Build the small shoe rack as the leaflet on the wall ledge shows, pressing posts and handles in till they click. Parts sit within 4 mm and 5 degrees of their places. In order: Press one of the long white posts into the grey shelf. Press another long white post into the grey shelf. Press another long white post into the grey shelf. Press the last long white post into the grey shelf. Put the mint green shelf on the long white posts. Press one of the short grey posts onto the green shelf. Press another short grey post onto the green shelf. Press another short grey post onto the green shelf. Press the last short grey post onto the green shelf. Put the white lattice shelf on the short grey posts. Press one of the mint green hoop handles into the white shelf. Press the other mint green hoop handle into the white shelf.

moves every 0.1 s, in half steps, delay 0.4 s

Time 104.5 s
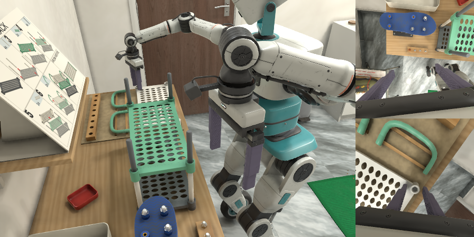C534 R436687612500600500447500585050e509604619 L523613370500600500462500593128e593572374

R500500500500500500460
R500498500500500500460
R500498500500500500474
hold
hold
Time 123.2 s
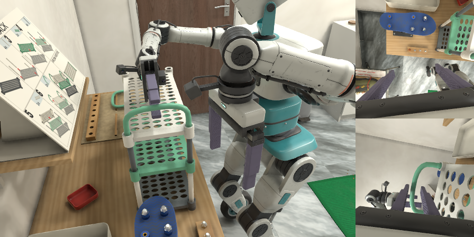C534 R481596406516509402498600509036e477592548 L523612370500600500462500593128e593572374

R501502499
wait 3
R497494531
R490488562
R484478590
R483472603
R484468610
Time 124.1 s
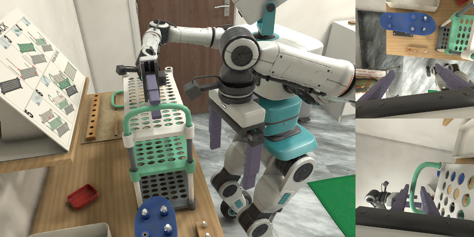C534 R482597407516509402498600509036e477592548 L523613370500600500462500593128e593572374

R481466613
R477472614
R471480617e537506595
R468490617e540516590
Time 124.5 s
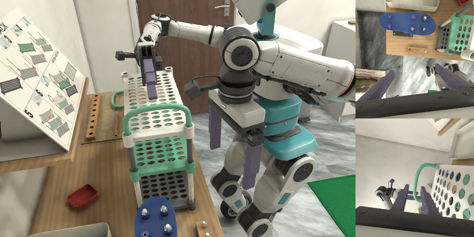C534 R478592427515509402498600509036e477590565 L523613370500600500462500593128e593572374

R466498617e542526584
R463504617
R460504617
R458512615
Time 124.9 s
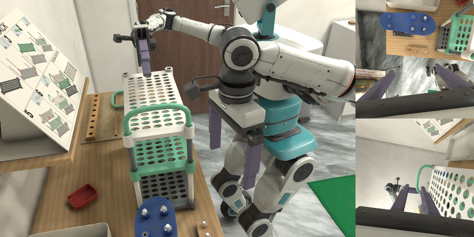C534 R472586453515509402498600508036e484590588 L523613370500600500462500593128e593572374

R457518611501500499496
R454530605506506494500
R453538598513512490500
R453546590523522483500
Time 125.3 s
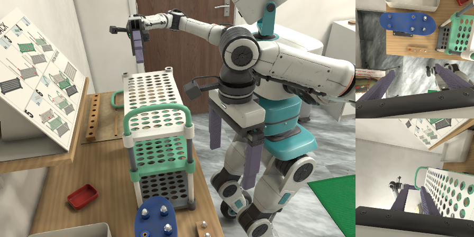C534 R464587479515509402498600508036e494596604 L523613370500600500462500593128e593572374

R452552583530530479500
R451560581533532477500
R449566580534532475500
R448572578534534475500
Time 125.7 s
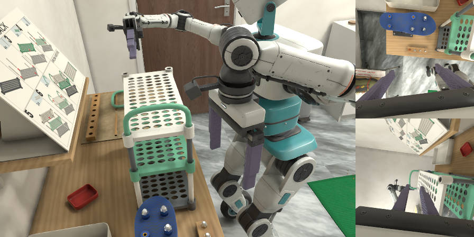C534 R454594501509515402504599515032e503600614 L523613370500600500462500593128e593572374

R451574578533534477500
R452574580533532477500
R452574580534532475500
R452574580534534475500e493490493
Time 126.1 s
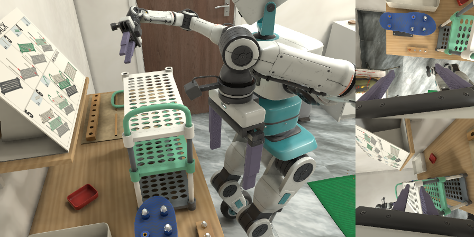C534 R444606517492536407525591533032e510601620 L523613370500600500462500593128e593572374

R452574580533534477500e487484490
R453572581533534477500e482488487
R455572583536534477500e472490480
R458572583536532477500e466486474
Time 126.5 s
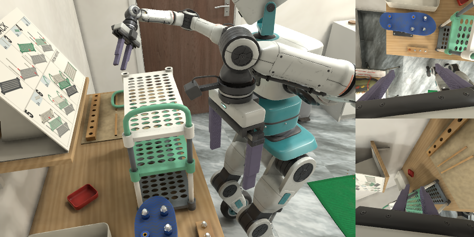C534 R432624537479563426554571545032e511601621 L523613370500600500462500593128e593572374

R458572583533532477500e465482470
R458572583533534477500e457484461
R460568583534534478500
R462568581536534477500
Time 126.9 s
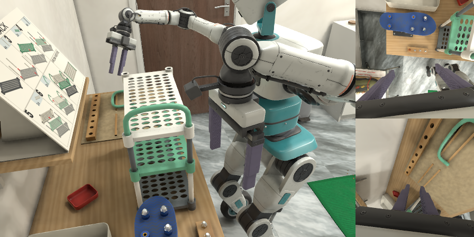C534 R422640555476584451576548544032e507599618 L523613370500600500462500593128e593572374

R463568577533532477500
R469568563527526482500
R477566548520520486500
R487564527510510493500
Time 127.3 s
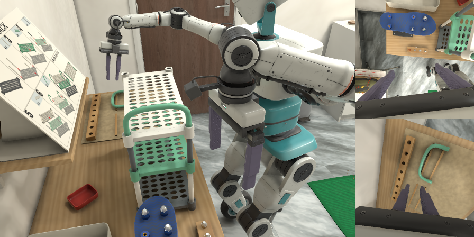C534 R413656574484596479593522531032e498596609 L523613370500600500462500593128e593572374

R494558508504502499500
R499534501
R499510499
hold
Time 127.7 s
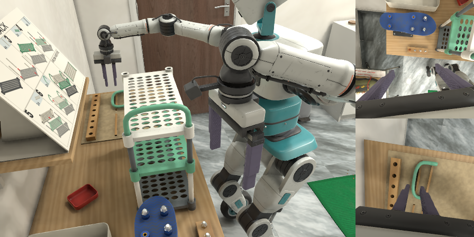C534 R407670587495600498599505515032e486598594 L523613370500600500462500593128e593572374

hold
R497524500
R496546499
R496554499
R496550501
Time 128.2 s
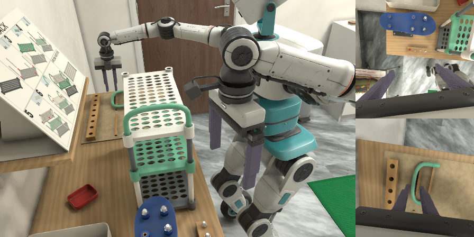C534 R407676587495600499599505515032e485601592 L523613370500600500462500593128e593572374

R497542500
R496532499
R499518499
hold
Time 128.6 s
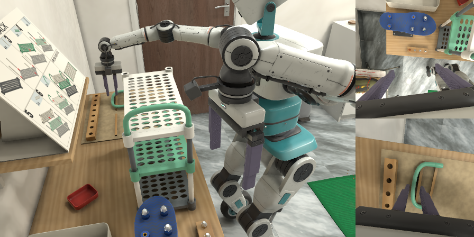C534 R406683587495600499599505516032e483605590 L523613370500600500462500593128e593572374

hold
R499500501500502500468
hold
R500500500
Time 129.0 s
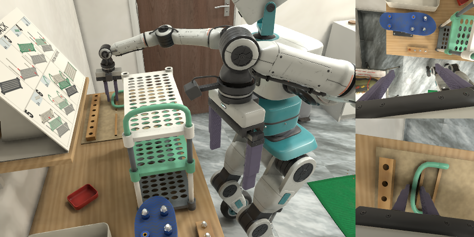C534 R405692587495600499599505516032e482609588 L523613370500600500462500593128e593572374

hold
hold
hold
hold
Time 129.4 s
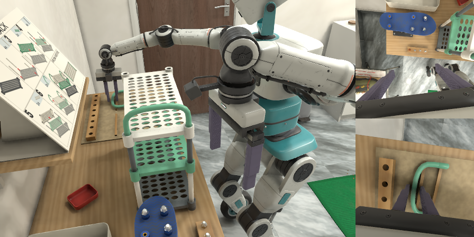C534 R405692587495600499599505515032e482609587 L523613370500600500462500593128e593572374

hold
R501468499
R503436497499498501500
R509418483491492508500
R518412466483486514500
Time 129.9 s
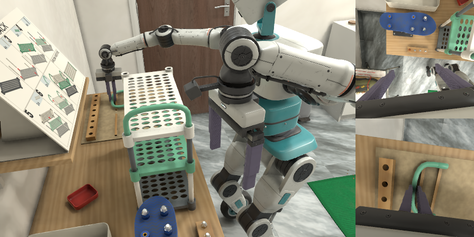C534 R405692587495600499599505515013e482609588 L523613370500600500462500593128e593572374

R528408448473478518500
R537406431466470522500e565480579
R539406423463466525500
R539406423463466525500
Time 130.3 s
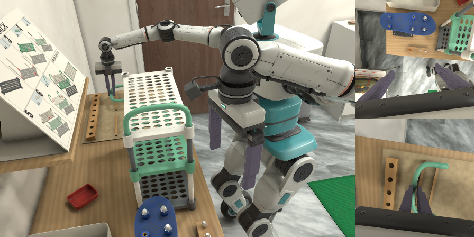C534 R406683586494600498598507516013e486603594 L523613370500600500462500593128e593572374

R541404424463468525500
R541402424463468525500
R542400426463466525500
R544400424461466526500
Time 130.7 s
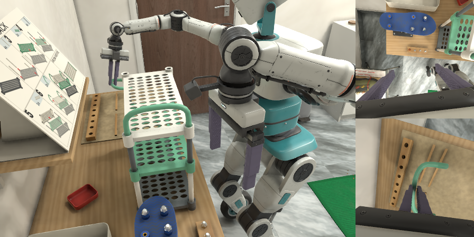C534 R413660572479593472590530532013e500598612 L523613370500600500462500593128e593572374

R545400426461466526500
R545400429463466525500
R545400429463468525500
R546406433463468525500
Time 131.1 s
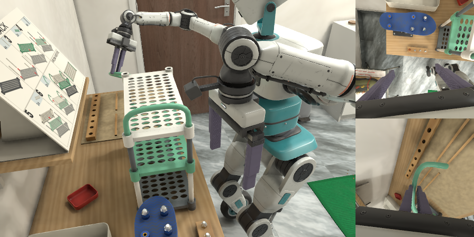C534 R423638556473577442572556540013e510601620 L523613370500600500462500593128e593572374

R548414437463468525500
R549420439464468526500
R552426439466470525500
R558432436469472522500
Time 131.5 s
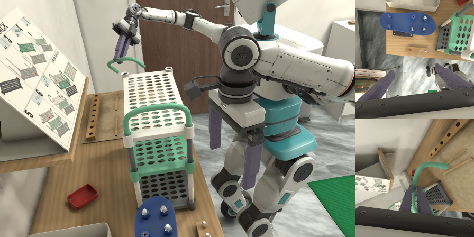C534 R433616539477552417548580536013e514602623 L523613370500600500462500593128e593572374

R572442430469472522500
R583452425467472523500
R579470426469474522500e490498493
R565486435476478518500e482496487
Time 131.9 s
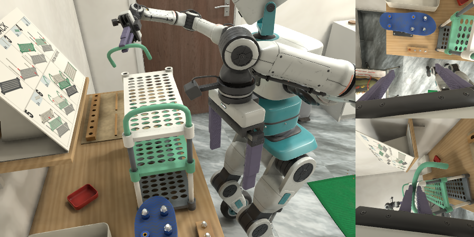C534 R444598526492524403524595521013e514603623 L523613370500600500462500593128e593572374

R541502441486486511500e476496484
R521514449e480494486
R509512469e492494494
Re497502500
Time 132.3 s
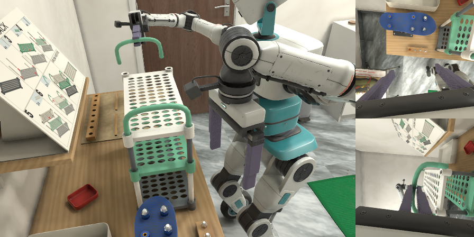C534 R459588512508503400507600504013e512603621 L523612370500600500462500593128e593572374

hold
hold
R500514503
R499528504
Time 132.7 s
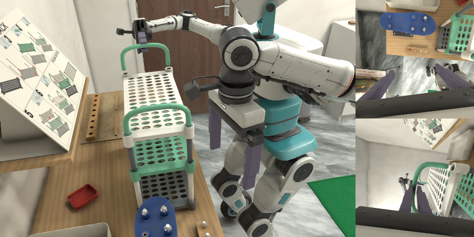C534 R467589499516495401500600495013e508602619 L523613370500600500462500593128e593572374

R499534504
R500534503
R500532500
R500528500
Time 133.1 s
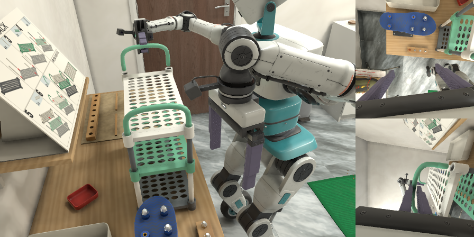C534 R467590499516495401500600495013e508602619 L523613370500600500462500593128e593572374

R499536499
R499542499
hold
hold
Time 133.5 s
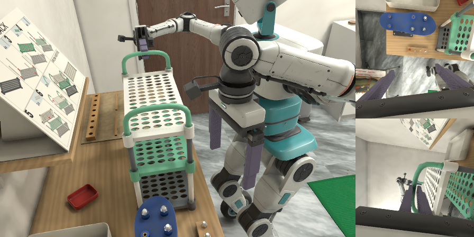C534 R467596500516494402500600493013e509604619 L523612370500600500462500593128e593572374

hold
R500524500
R500508500511500500523
R500504500
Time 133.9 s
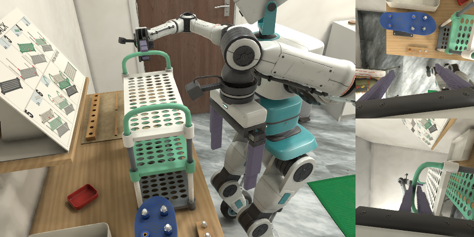C534 R467596500516490402501600490013e509604619 L524613370500600500462500593128e594572374

hold
hold
hold
hold
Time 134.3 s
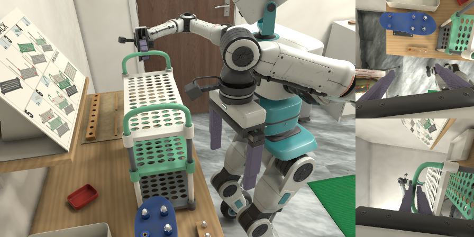C534 R467596500516492402501600492013e509604619 L523613370500600500462500593128e593572374

hold
hold
R495502530
R491502559500500500540
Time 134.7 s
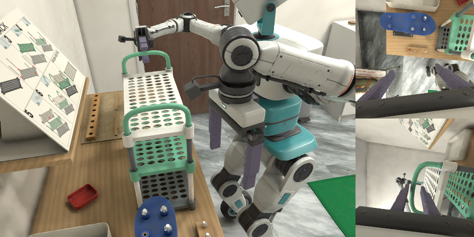C534 R467596500516495401501600495036e509604619 L523612370500600500462500593128e593572374

R487498576500500500540
R487492582500498500540
R487482582500498500540
R487476579500500500540
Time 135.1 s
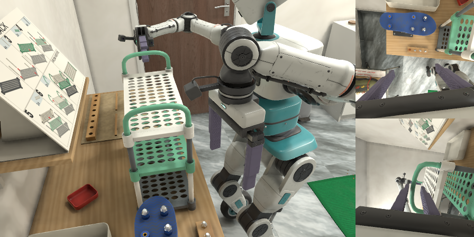C534 R466597502516495401500600495036e510604620 L523613370500600500462500593128e593572374

R489478569499500501540
R492482555499500501525
R495490530
R498496510
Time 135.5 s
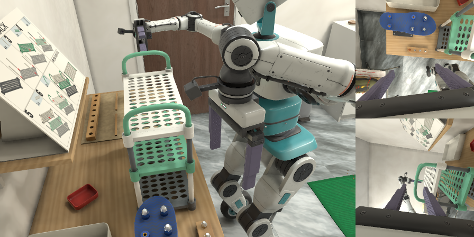C534 R463594522516495401501600495064e517605624 L523613370500600500462500593128e593572374

hold
hold
hold
hold
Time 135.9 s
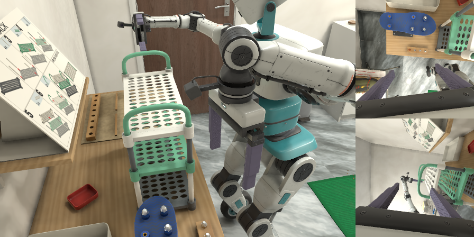C534 R462591532516495401500600495100e520605626 L523612370500600500462500593128e593572374

hold
hold
hold
hold
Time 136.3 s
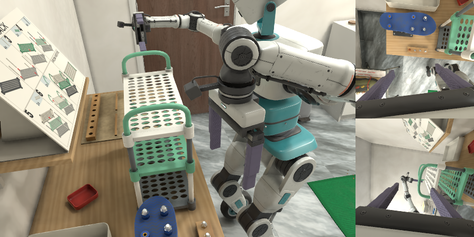C534 R462591532516495401500600494100e520605626 L523613370500600500462500593128e593572374

hold
hold
hold
hold
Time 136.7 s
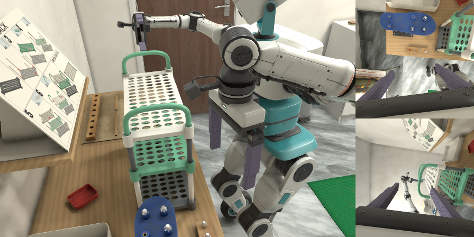C534 R462591532516495401500600494100e520605626 L523613370500600500462500593128e593572374

done
